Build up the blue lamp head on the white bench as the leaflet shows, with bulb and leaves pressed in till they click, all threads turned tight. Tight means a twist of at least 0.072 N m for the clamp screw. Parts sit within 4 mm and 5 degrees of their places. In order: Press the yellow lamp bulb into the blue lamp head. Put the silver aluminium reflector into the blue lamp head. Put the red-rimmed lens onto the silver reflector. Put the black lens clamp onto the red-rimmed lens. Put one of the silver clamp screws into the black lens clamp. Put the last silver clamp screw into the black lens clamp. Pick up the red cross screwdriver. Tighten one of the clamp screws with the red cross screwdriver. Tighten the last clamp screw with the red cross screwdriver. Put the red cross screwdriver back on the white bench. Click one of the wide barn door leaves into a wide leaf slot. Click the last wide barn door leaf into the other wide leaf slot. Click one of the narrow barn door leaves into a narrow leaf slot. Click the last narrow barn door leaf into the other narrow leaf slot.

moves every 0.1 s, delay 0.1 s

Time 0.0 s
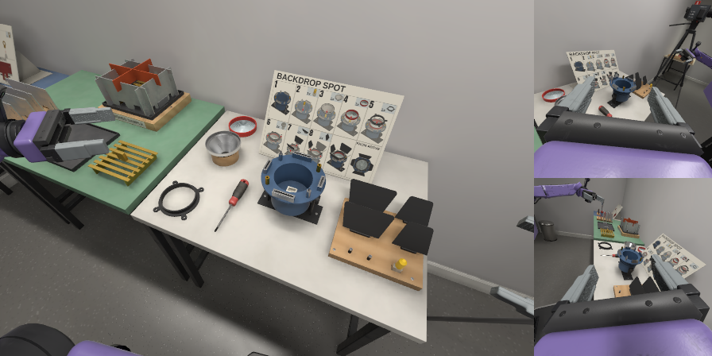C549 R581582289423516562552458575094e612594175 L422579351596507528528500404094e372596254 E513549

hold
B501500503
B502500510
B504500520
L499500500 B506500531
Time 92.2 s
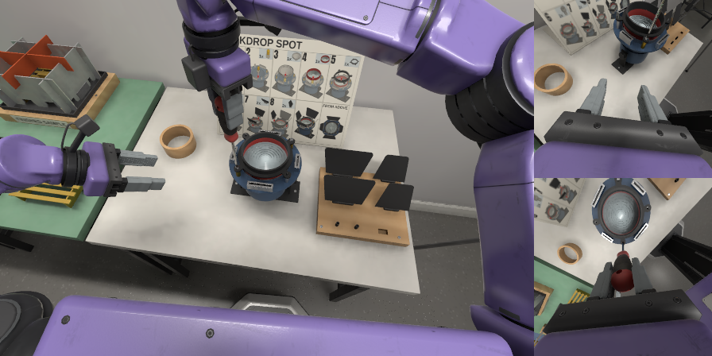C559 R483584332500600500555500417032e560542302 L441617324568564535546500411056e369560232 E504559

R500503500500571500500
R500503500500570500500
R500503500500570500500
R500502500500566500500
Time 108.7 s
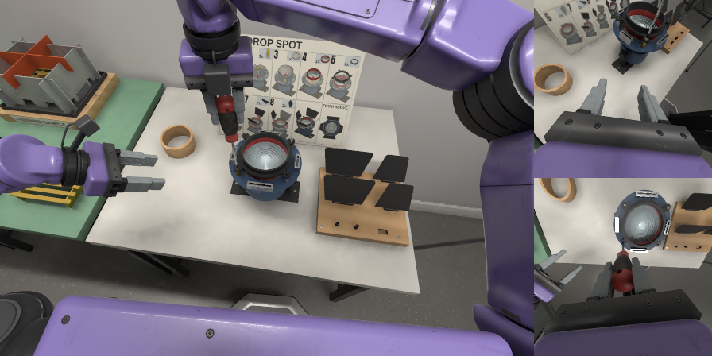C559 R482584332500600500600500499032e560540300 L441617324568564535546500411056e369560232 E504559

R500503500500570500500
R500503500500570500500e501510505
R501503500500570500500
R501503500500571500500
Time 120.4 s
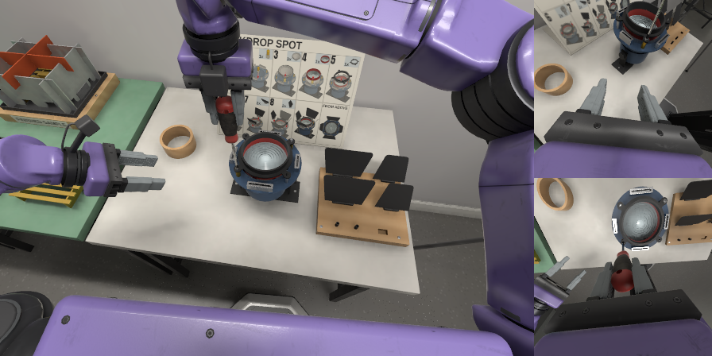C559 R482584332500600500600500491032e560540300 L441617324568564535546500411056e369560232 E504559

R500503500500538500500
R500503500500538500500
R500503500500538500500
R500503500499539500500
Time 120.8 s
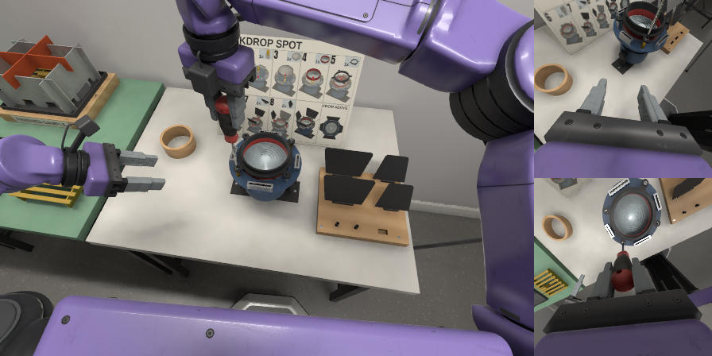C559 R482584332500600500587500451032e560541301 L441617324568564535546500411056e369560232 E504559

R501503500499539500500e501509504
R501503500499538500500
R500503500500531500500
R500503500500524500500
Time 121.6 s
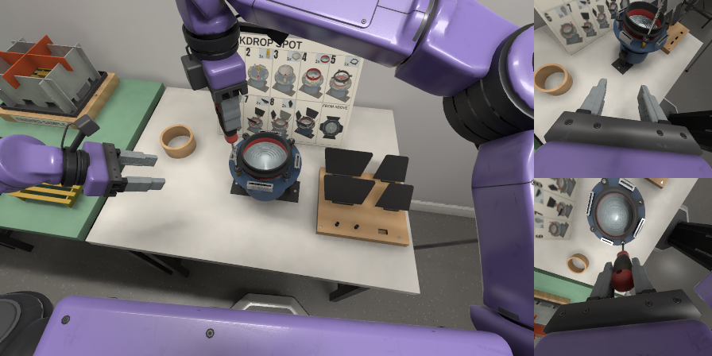C559 R482584332500600500544500410032e560543302 L441617324568564535546500411056e369560232 E504559

hold
R500500500500498500500
hold
hold
R500501500500501500500
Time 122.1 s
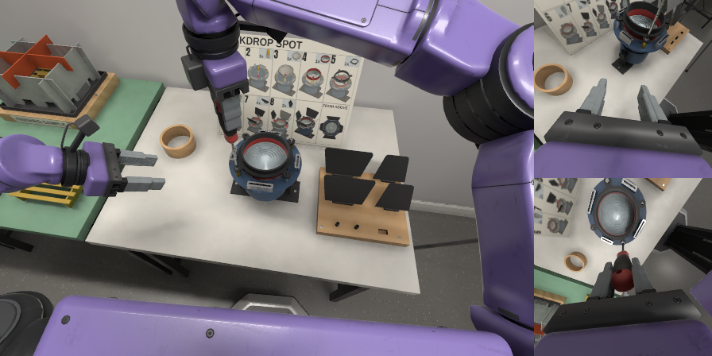C559 R482584332500600500549500413032e560543302 L441617324568564535546500411056e369560232 E504559

R500502500500503500500
R501502500500509500500
R501502500500514500500
R501502500500513500500
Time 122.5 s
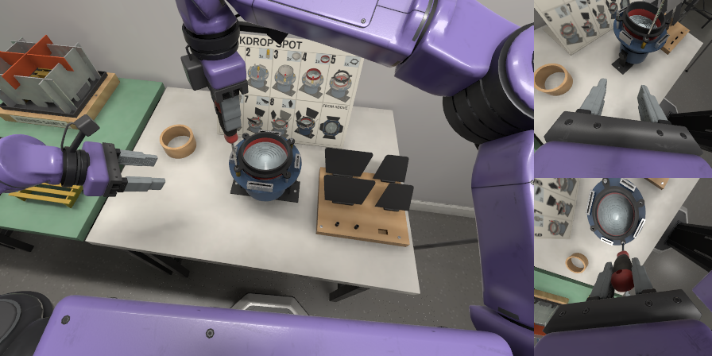C559 R482584332500600500544500410032e560543302 L441617324568564535546500411056e369560232 E504559

R500502500500509500500
hold
hold
hold
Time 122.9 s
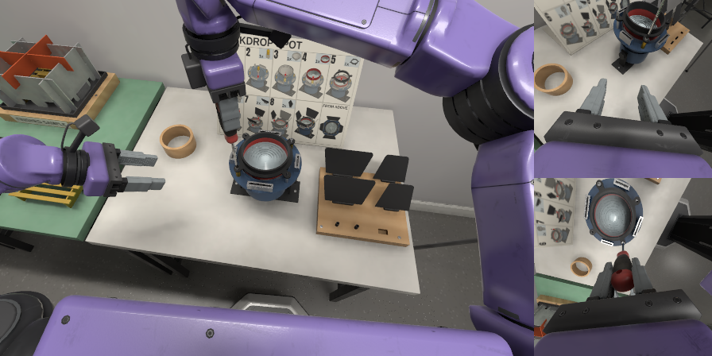C559 R482584332500600500536500407032e560543302 L441617324568564535546500411056e369560232 E504559

R500497500500498500500
R500493500500492500500
R500491500500474500500
R501491500500457500500
R501495499500443500500
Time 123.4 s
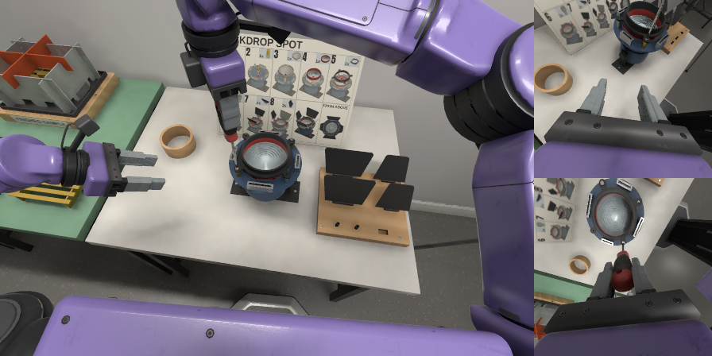C559 R483583331500600500545500411032e560542301 L441617324568564535546500411056e369560231 E504559

R500497500500438500500
R500498501500436501500
R500498501500436500500
R500498500500436500500
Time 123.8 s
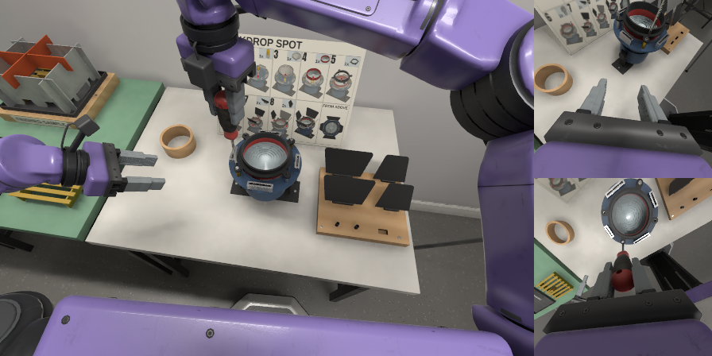C559 R482582332500600500591500458032e559540300 L441617324568564535546500411056e369560231 E504559

R500497499500436500500
R500497499500436500500
R500498500500436500500
R500498500500436500500
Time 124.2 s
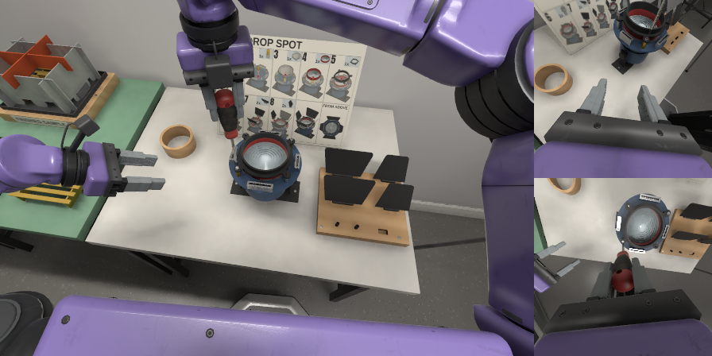C559 R482581332500600500596500529032e559538299 L441617324568564535546500411056e369560232 E504559

R500498500500436501500
R501498500500436501500
R501499500500436500500
R501500499500436500500
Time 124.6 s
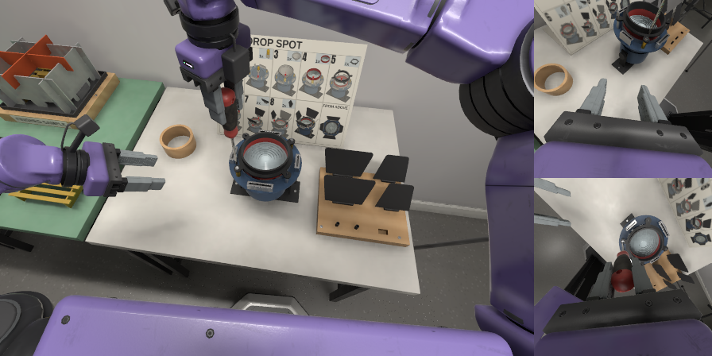C559 R482580332500600500552500585032e559537299 L441617324568564535546500411056e369560231 E504559

R500500500500436500500
R500500500500436500500
R500500500500436500500
R500500500500436500500
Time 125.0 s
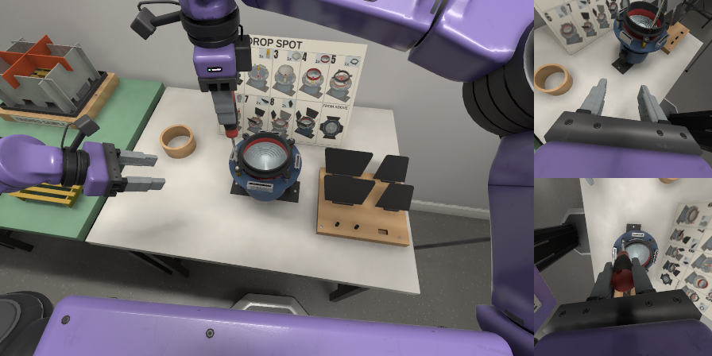C559 R483580332500600500482500598032e559536298 L441617324568564535546500411056e369560231 E504559

R501498500500439500500
R506489503500453500500
R513481507500469500500
R527478517500479500500
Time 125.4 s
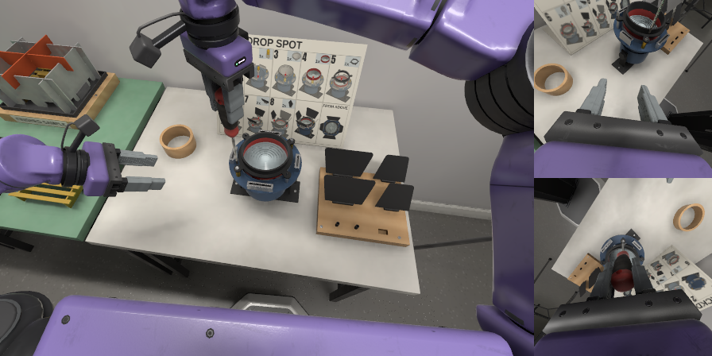C559 R483580332500600500424500565032e559535297 L441617324568564535546500411056e369560231 E504559

R541481526500481500500
R552488533500479500500
R557496535500478500500
R557504535500478499500
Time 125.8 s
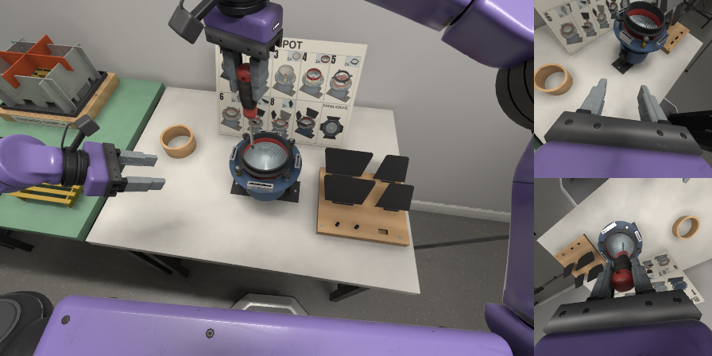C559 R494573339500600500410500544032e565532296 L441617324568564535546500411056e369560232 E504559

R553511533500479499500
R540518525500482499500
R527522517500487500500
R514518508500492500500
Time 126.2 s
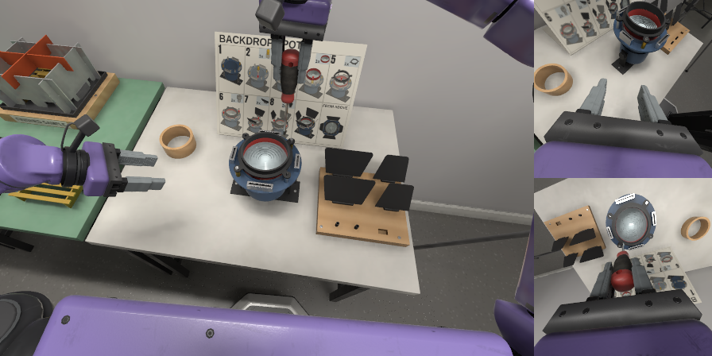C559 R511576350500600500402500521032e574534296 L441617324568564535546500411056e369560231 E504559

R506509504
hold
hold
hold
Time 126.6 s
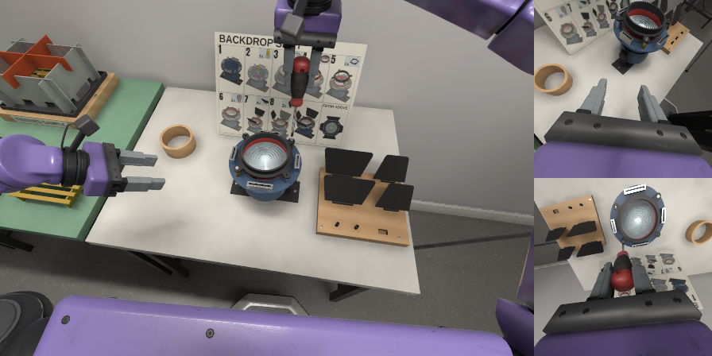C559 R515581352500600500401500515032e576536297 L441617324568564535546500411056e369560231 E504559

hold
R500501499
R500502498
R500504498
R500505499
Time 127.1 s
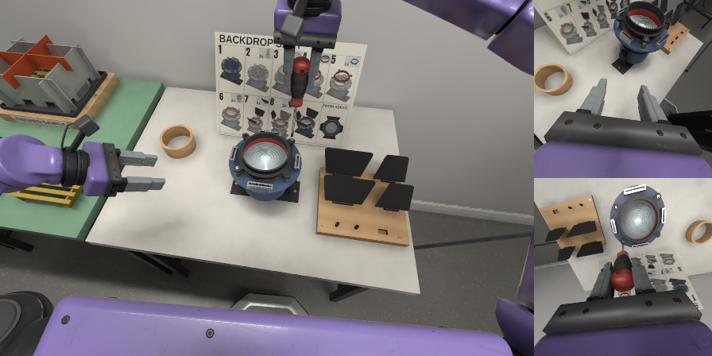C559 R515581352500600500401500515032e577536297 L441617324568564535546500411056e369560231 E504559

R500507500
R500507500
R500506500
hold
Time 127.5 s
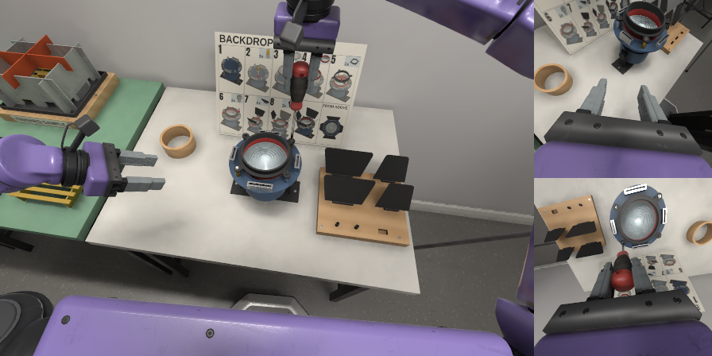C559 R515583352500600500401500515032e577537297 L441617324568564535546500411056e369560231 E504559

hold
R500503500500499500500
hold
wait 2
R500503500500522500500
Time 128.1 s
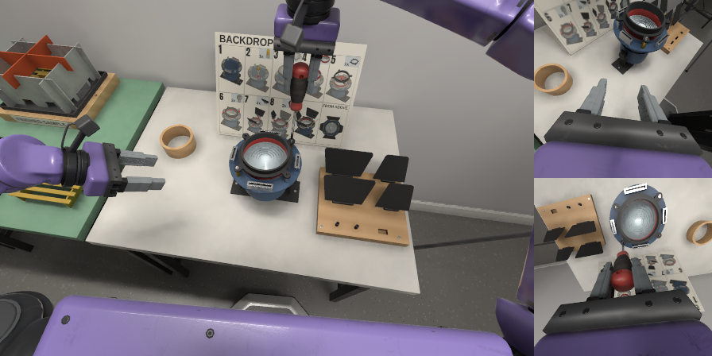C559 R515583352500600500401500514032e578537297 L441617324568564535546500411056e369560232 E504559

R500503500500544500500
R500503500500563500500
R500503501499569500500
R500503501499571500500
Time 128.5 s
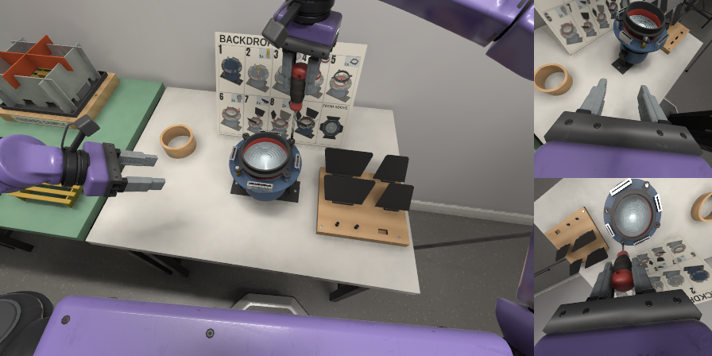C559 R514583352500600501413500549032e578537297 L441617324568564535546500411056e369560232 E504559

R500503501499571500500
R500503500500571500500
R500503500500571500500
R500503500500571500500
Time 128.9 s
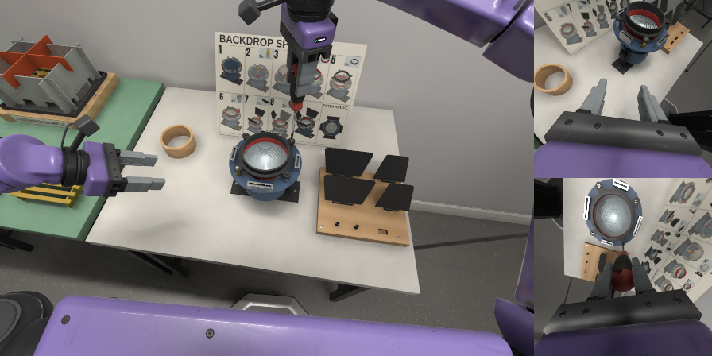C559 R514583352500600500475500597032e578538298 L441617324568564535546500411056e369560232 E504559

R500503501499571500500e501508504
R501503501499571500500
R501503500499571500500
R501503500499571500500
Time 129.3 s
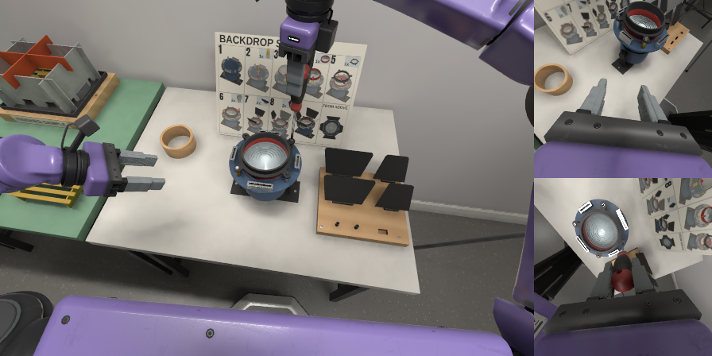C559 R514583352500600500552500585032e578540299 L441617324568564535546500411056e369560232 E504559

R501503500500571500500
R500503500499571500500
R500503500499571500500
R500503500499571500500
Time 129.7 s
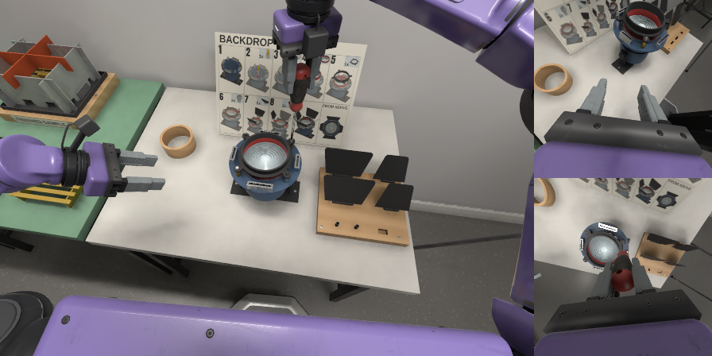C559 R514583353500600500598500522032e578542300 L441617324568564535546500411056e369560232 E504559

R501503500499571500500
R501503499500571500500
R501503499500571501500
R500503499500571500500
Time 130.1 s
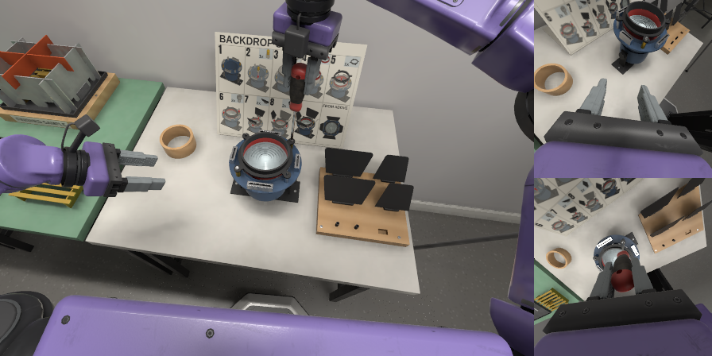C559 R515583353500600500584500445032e579543300 L441617324568564535546500411056e369560232 E504559

R500503500499571501500
R500503500499571501500
R500503500499571501500
R500503500500571501500e501513505
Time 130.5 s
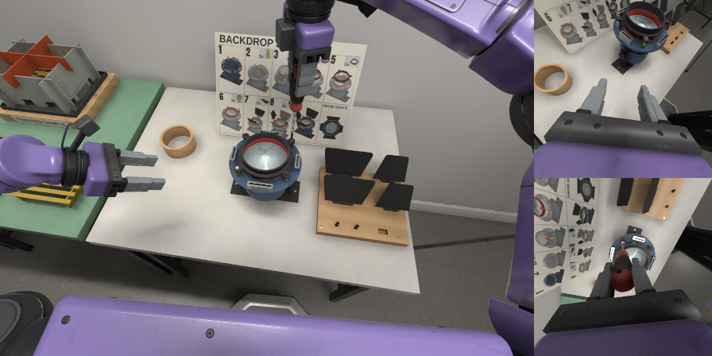C559 R515583352500600501519501402032e579545301 L441617324568564535546500411056e369560232 E504559

R500503500500571500500
R500503500499571501500
R500503501499567501500
R500503500500549501500
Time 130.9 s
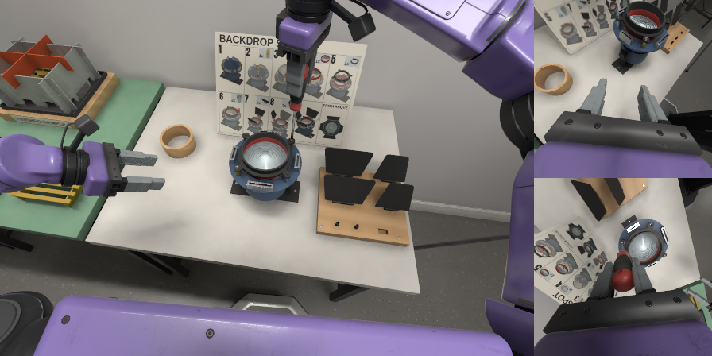C559 R515583352501600501443501418032e579548302 L441617324568564535546500411056e369560232 E504559

hold
R500503500500511500500
hold
hold
